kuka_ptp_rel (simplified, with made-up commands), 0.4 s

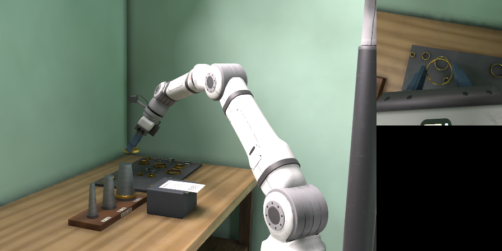R joints 40 43 64 32 58 110, 689 -393 119, 53 15 -84, 27 -96 0, 55. Torso joints 359. Base. Camera -77 1003 465, 36 -92 -17, -93 -37 2

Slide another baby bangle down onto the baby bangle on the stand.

PTP_REL {A1 -2.79, A2 -9.80, A3 12.51, A4 0.65, A5 1.17, A6 -6.67}
GRIP(47.5)
